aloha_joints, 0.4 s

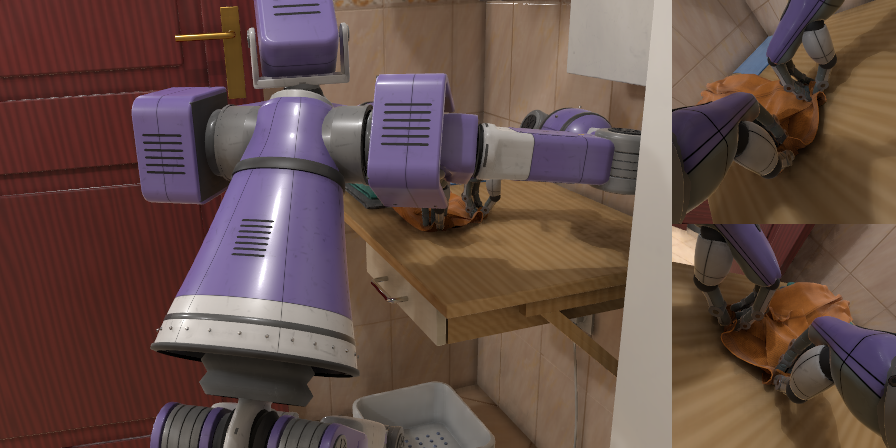R joints 94 77 -63 108 112 -56 -47, 484 -257 795, 4 9 -100, 40 91 10, 1, tips 17 43 121, 21 57 125, 4 59 124, -12 55 122. L joints 125 -14 -98 104 51 -104 119, 405 -183 795, 8 0 -100, -99 -7 -8, 0, tips 17 -44 121, 21 -59 125, 4 -57 123, -13 -56 121. Torso joints 262. Base. Camera -925 -355 1268, 91 27 -33, 27 -96 -5
[2.180, -0.237, -1.712, 1.808, 0.887, -1.822, 2.081, 0.00, 0.017, -0.044, 0.121, 0.021, -0.059, 0.125, 0.004, -0.057, 0.123, -0.013, -0.056, 0.121, 1.648, 1.344, -1.094, 1.882, 1.949, -0.970, -0.815, 0.01, 0.017, 0.043, 0.121, 0.021, 0.057, 0.125, 0.004, 0.059, 0.124, -0.012, 0.055, 0.122, 0.262, 0.000, 0.000, 0.000]

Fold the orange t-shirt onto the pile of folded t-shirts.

[2.189, -0.224, -1.703, 1.821, 0.889, -1.827, 2.076, 0.00, 0.018, -0.057, 0.116, 0.021, -0.046, 0.120, 0.004, -0.053, 0.122, -0.013, -0.054, 0.122, 1.654, 1.340, -1.086, 1.880, 1.957, -0.977, -0.809, 0.00, 0.018, 0.056, 0.116, 0.021, 0.047, 0.120, 0.005, 0.053, 0.122, -0.012, 0.054, 0.122, 0.262, 0.000, 0.000, 0.000]
